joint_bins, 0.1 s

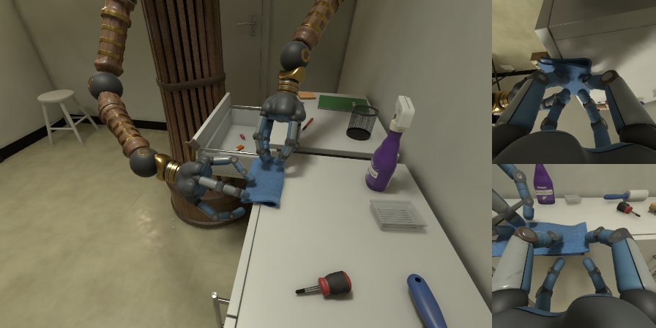R joints 72 31 -83 76 115 -36 44, 808 -260 796, 75 64 -18, 37 -62 -69, 65, tips 0 -42 179, 42 0 179, 0 42 179, -42 0 179. L joints 13 90 -124 85 72 -24 -12, 769 -134 841, 32 -46 -83, 25 88 -40, 28, tips 0 24 179, 24 0 179, 0 -24 179, -24 0 179. Torso joints 351. Camera 1188 -504 1223, -67 45 -59, 56 83 -1

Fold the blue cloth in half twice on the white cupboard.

127 128 128 128 128 128 128 85 128 128 128 128 128 128 128 128 128 128 128 128 128 127 128 128 127 128 128 36 128 128 128 128 128 128 128 128 128 128 128 128 128
